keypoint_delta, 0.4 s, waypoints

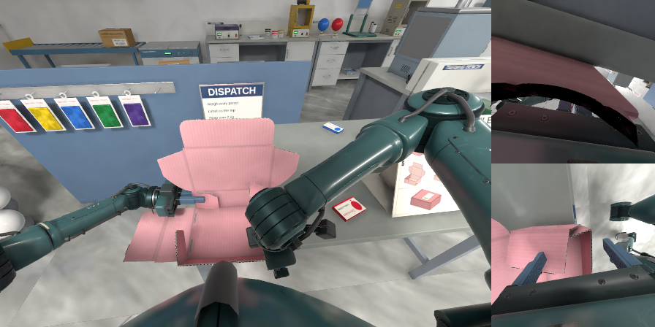R 57 406 190, 9 95 30, 20 28 -94, 108. L -138 462 354, 100 5 4, -4 4 100, 7. Base. Head -6 42. Camera 1318, 0 67 74, 100 0 0

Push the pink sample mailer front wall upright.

R492525494512496481487489560 L499503499500502497500502506 B500500500
